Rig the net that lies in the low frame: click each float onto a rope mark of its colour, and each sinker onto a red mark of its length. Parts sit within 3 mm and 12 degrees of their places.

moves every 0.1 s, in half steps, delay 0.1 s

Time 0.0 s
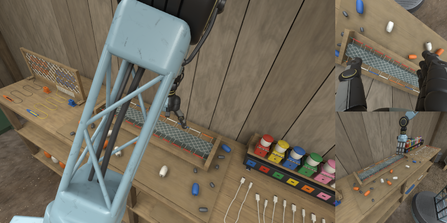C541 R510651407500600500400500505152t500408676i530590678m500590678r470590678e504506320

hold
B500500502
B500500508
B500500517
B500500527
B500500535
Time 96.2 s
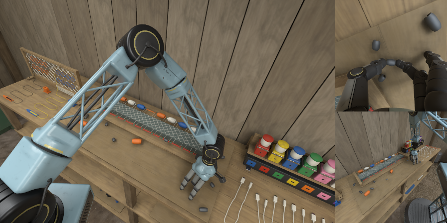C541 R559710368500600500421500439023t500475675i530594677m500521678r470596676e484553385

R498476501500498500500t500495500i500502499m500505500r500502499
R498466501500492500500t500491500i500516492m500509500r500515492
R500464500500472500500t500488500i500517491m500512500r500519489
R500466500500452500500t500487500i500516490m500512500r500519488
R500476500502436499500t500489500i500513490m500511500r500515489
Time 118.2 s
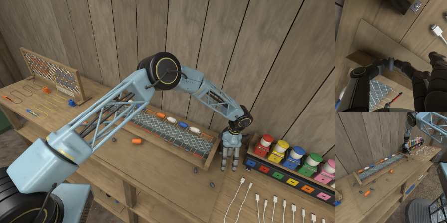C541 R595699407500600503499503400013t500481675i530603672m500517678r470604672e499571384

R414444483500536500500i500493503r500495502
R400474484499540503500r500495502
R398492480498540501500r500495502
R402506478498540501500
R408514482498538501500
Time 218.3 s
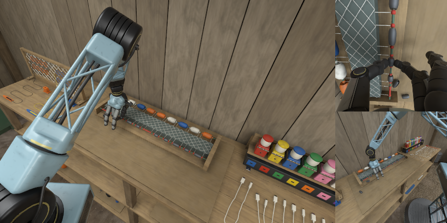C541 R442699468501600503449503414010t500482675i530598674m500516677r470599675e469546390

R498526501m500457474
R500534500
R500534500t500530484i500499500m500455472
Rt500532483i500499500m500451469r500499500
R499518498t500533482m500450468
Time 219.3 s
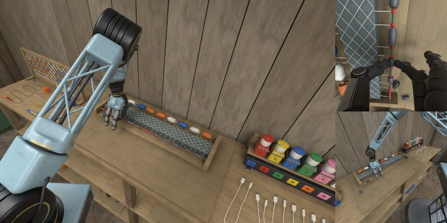C541 R441700468502600503449504414010t500483674i530595676m500517677r470594676e468547391

Rt500518492m500472487
Rt500501500m500499500
R499494498t500499500m500501500
R497488499
R491476500500502500500t500500499m500500499
R480468502501506497500t500499500m500501500
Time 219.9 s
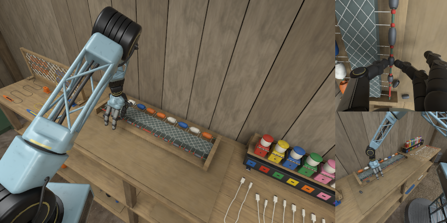C541 R441697468502600503449504414013t500482675i530595676m500518677r470594676e468545390

R461472503503512496500t500493501i500512494m500506501r500513494
R442482506503518494500t500489501i500520489m500510501r500517491
R435492506505522493500t500486501i500520488m500513501r500517490
R431494508505522493500t500486501i500516489m500513501r500516489
R433496507506522494500t500486500i500512491m500513500r500514490
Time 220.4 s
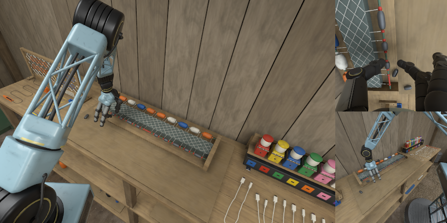C541 R427693470507600506436509424039t500469676i530616664m500531678r470614666e452539392

R433498507506522494500t500487500m500512500r500510492
R432504505506522494500t500487500i500504496m500512500
R430508506508522493500t500487500m500512500r500503497
R433512507508522493500t500490500i500502498m500509500
R436514507506520494500t500493500i500503497r500501499
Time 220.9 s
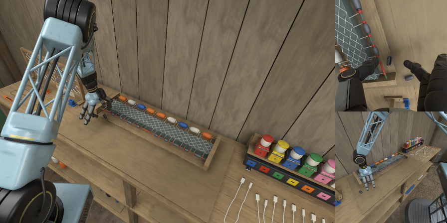C541 R409694471514598510422517439074t500451676i530620661m500548678r470624657e432538396

R450524504504516495500i500503497
R467532502504510498500i500505496
R485528501502504499500
R496514500502502499500i500505496
Ri500504497
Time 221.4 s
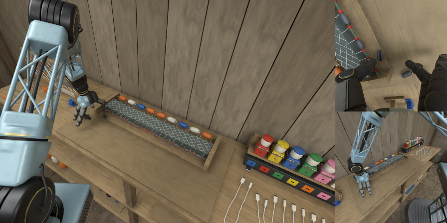C541 R402700472517598511418521447079t500448676i530623658m500550678r470625657e421542399

Ri500501498
hold
Ri500501499
R500502500i500505496
R503514501i500505496
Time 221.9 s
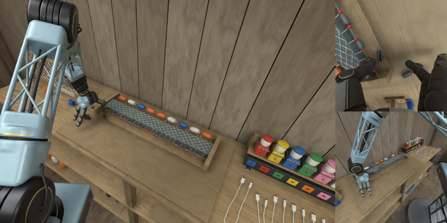C541 R402700472518598512418521447079t500448676i530622659m500550678r470625657e421542399

R507526501500498500500i500502498
R507528501e508520511
R502522499i500501499e507516510
R500514500e501510506
R497508499e496506505
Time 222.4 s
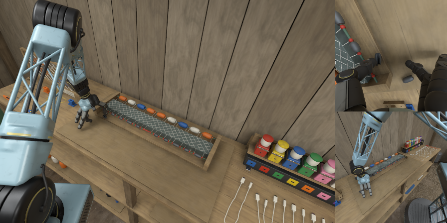C541 R403706472517598512418521446079t500447676i530623659m500550678r470625657e422545401

R496504497e496502502
R494502494e496500500
R493502495498500501500e496500500
R493502495t500501500e496500500
R493502495t500502500e497500499
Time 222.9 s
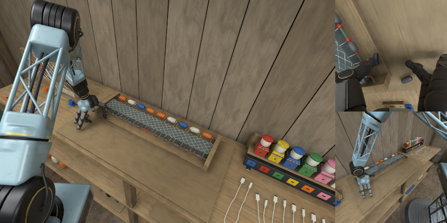C541 R401706471518598512418521446081t500446676i530623658m500550678r470625657e421545401

R492502493e499500498
R492502493
R493502495t500502500
R493502495t500503500
R493504495
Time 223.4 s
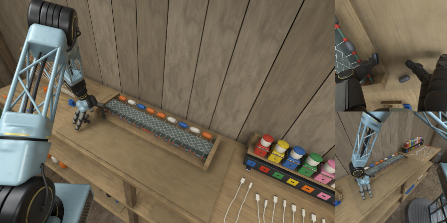C541 R400706470518598512418521446081t500446676i530623658m500550678r470625657e419545401

R494504497
hold
R500502500
R500498500t500502501
R500496500
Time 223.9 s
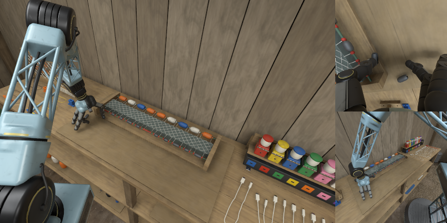C541 R399706470518598511418521446079t500448676i530623658m500550678r470625657e418544401

R503496501
R511498508t500501500
R521502514
R520506512t500499500
R510510506
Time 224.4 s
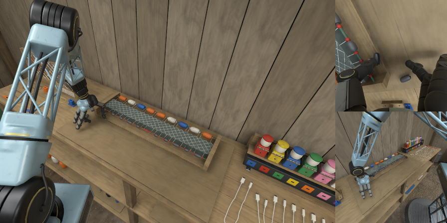C541 R402706472517598511418521446078t500449676i530623658m500550678r470625657e421545401

R500508500t500499500
R496508497
R495506496
R495506496
R493506495
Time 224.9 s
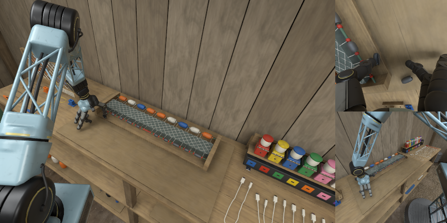C541 R402706472518598512418521446081t500446676i530623658m500550678r470625657e420546401

R493506495t500503500
R492506493
R492506493t500504500
R493506495
R493506495
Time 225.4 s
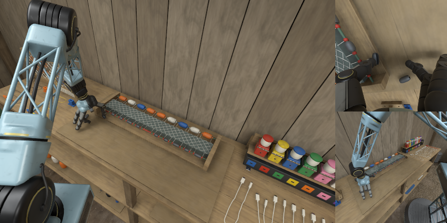C541 R400706471518598512418522446081t500446676i530623658m500550678r470625657e419545401

R493506495t500504500
R493506495t500505500
R493506495
R495504496t500505501
R499492498
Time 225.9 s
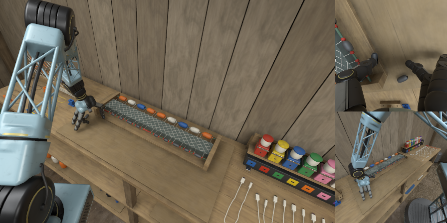C541 R398706469518598512418522446079t500448675i530623658m500550678r470625657e417545401

R500480500497500504500
R505470502494500510500
R508468502491500516500t500498500
R513480502488500520500t500497500
R511494503487500518500
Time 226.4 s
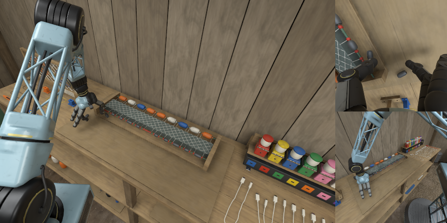C541 R399700470509599506417511445077t500450676i530623658m500550678r470625657e430543399

R505500502491500514500
R504500503495500507500
hold
hold
hold
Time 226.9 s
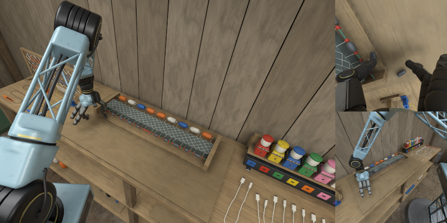C541 R400700470503600502417503445079t500448676i530624658m500550678r470625657e437546400

hold
R500500500503500496500
R501502502507500492500
R501502502508500489500
R504502503507500487500
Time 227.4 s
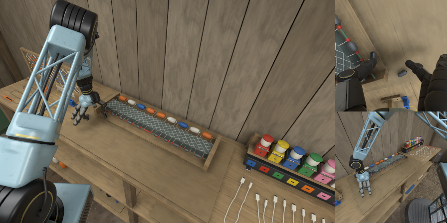C541 R400700470507600505417509445079t500448676i530624658m500550678r470625657e432544400

R505502504509500486500
R503502505509500488500
R502502504509500488500
R504502503508500489500
R501500502504500491500
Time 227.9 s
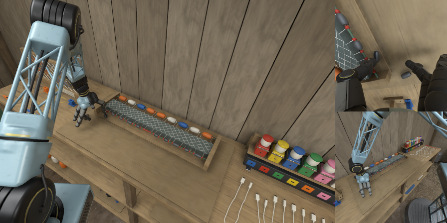C541 R402701472518598512418522446079t500448676i530623658m500550678r470625657e421542399

hold
R503498501501500497500
R503500501502500499500
hold
hold
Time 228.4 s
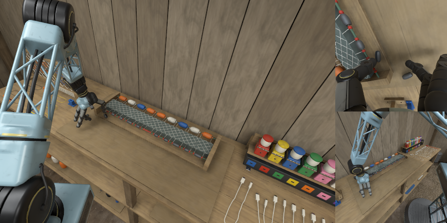C541 R402701472520597514419524447079t500448676i530624658m500550678r470625657e418541399

hold
hold
R501510497
R505520497499498498500
R505522497
R503518501
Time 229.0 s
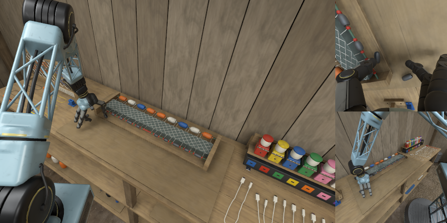C541 R402703471521597513419525446079t500448676i530624658m500550678r470625657e418543399

R501516502
R501512502
R500508500
hold
R501504497t500499499
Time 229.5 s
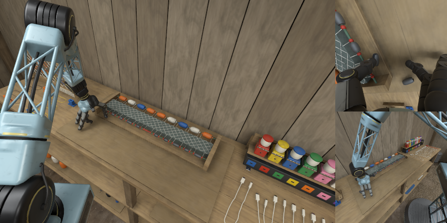C541 R403706472521597513420525446079t500448676i530624658m500550678r470625657e417545401

R504504495
R505502493
R507502492
R508502489
R509502486t500501501
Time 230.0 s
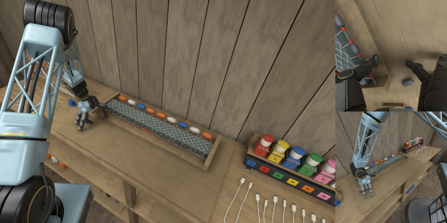C541 R404707470521597514420525446081t500446675i530624658m500550678r470625657e417544400

R509500486
R509500486
R508500489
R507500487
R508500489
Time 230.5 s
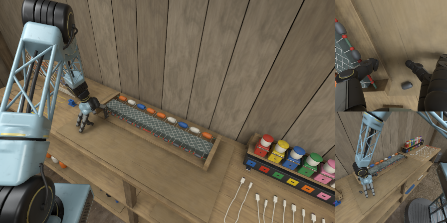C541 R406707467521597514420525446080t500447676i530624658m500550678r470625657e417543399

R506500490
R505500493
hold
R501498497
R496498497
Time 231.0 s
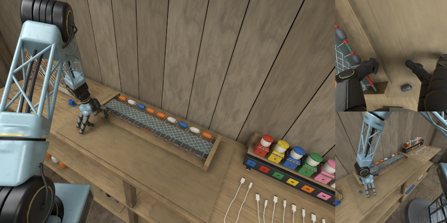C541 R407707465521597513420525446080t500447676i530624658m500550678r470625657e417542399

R493498495
R493500495
R493500495
R493500495
R493500495
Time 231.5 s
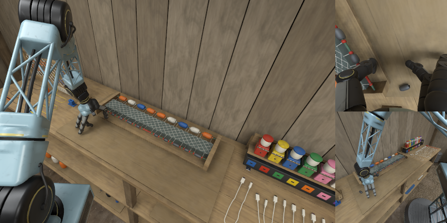C541 R405707464521597513420525446080t500447676i530624658m500550678r470625657e416541398

R493500495
R493500495
R493500495
R495498496
R496496497
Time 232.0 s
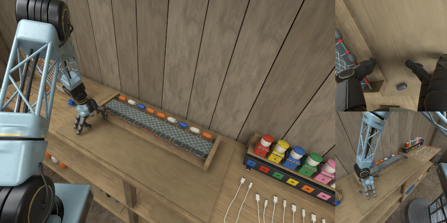C541 R403707462521597513420525446080t500447676i530624658m500550678r470625657e415541398

R496492497
R496490497
R499482498
R500474500
R502468504498500505500
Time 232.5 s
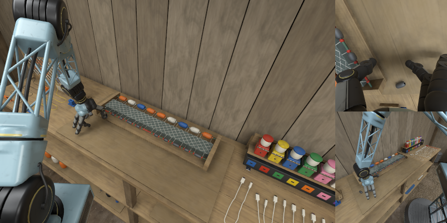C541 R403704462521597513420525446080t500447676i530624658m500550678r470625657e415539397

R502470508494500510500
R507480512488500516500
R504492516487500518500
R505500513487500518500
R502500512491500516500
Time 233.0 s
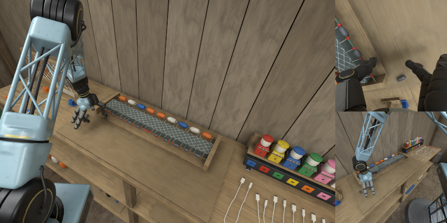C541 R403698465510599506418512444080t500447676i530624658m500550678r470625657e432540397

R502500508493500513500
hold
hold
hold
hold
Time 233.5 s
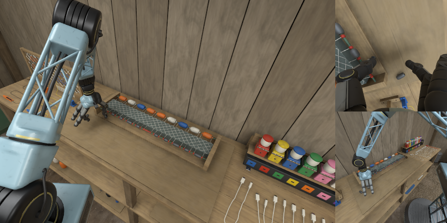C541 R403698466503600502417504444080t500447676i530624658m500550678r470625657e438542397

hold
R499500507504502495500
R496500514508502489500
R492500518511500483500
R493502520512500480500
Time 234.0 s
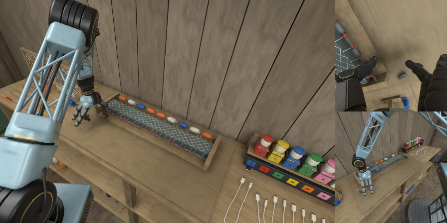C541 R403699468508600505417510445080t500447676i530624658m500550678r470625657e431541398

R496510518511500483500
R498518513508500489500
R499520507
R502518504
R503518501502500499500
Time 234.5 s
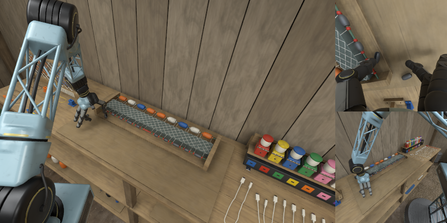C541 R402702471518598512419522446080t500447676i530624658m500550678r470625657e421543399

R502520499
R502518499
R501512502
R500508500
R499508498
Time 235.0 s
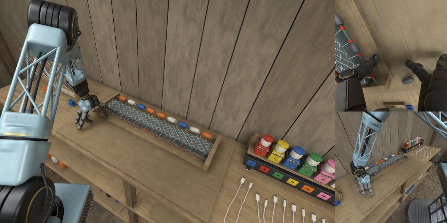C541 R403706472519597513419522446080t500447676i530624658m500550678r470625657e419545401

hold
R500506500
Rt500501500
hold
hold
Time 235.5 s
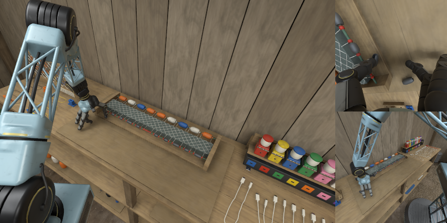C541 R403706472519597513419523446080t500447676i530624658m500550678r470625657e418545401

Rt500501500
R501504497
R504504495
R507504492
R510504485
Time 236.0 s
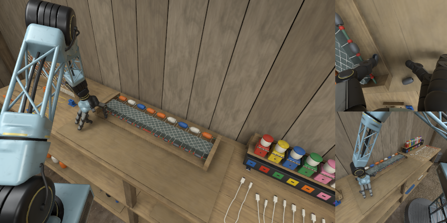C541 R403706471519597513419523446080t500447676i530624658m500550678r470625657e418545401

R511504483
R511504483t500502500
R511504483
R511502483
R510502485
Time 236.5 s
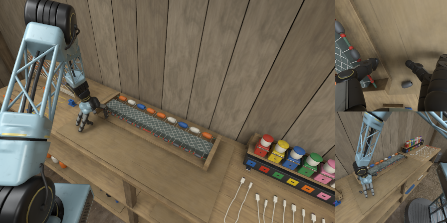C541 R405707468519597513419523446080t500447676i530624658m500550678r470625657e419543400

R509500488t500500501
R505500493t500499500
R503498496
hold
hold
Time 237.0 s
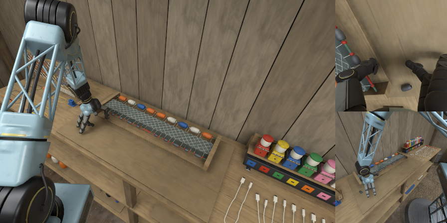C541 R407707465518598513419522446080t500447676i530624658m500550678r470625657e420542399

hold
R506502503498500501500
R511504508497500504500
R513506511495500507500
R508506511495500507500
R500506509496500505500
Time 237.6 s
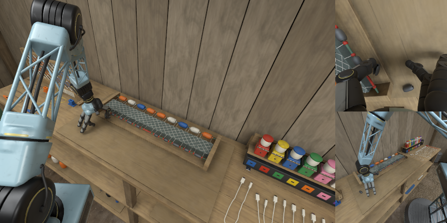C541 R409708467515598510418518446080t500447676i530624658m500550678r470625657e427544400

R493502508497500504500
R490500503
R494500497
R491500496
R489500497
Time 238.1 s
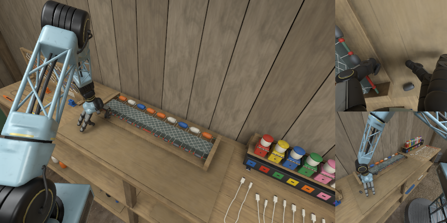C541 R407708467513599508418516445080t500447676i530624658m500550678r470625657e428545401

R488500495
R488500495
R488500495
R489500497
R493500499
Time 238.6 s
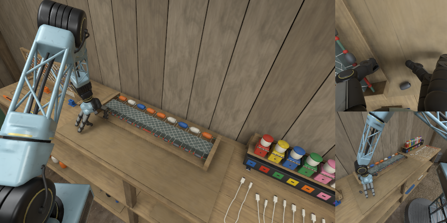C541 R404708466513599508418516445080t500447676i530624658m500550678r470625657e425545401

R496498500
R498498496
R502494495
R505480493499500503500
R507464492497500506500
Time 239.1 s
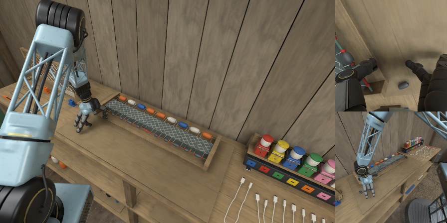C541 R404707465513599508418516445080t500447676i530624658m500550678r470625657e426543400

R506458494496498505500
R504458498498490501500
R500456504500470496500
R504456507501452488500
R504466512499436485500e512486489
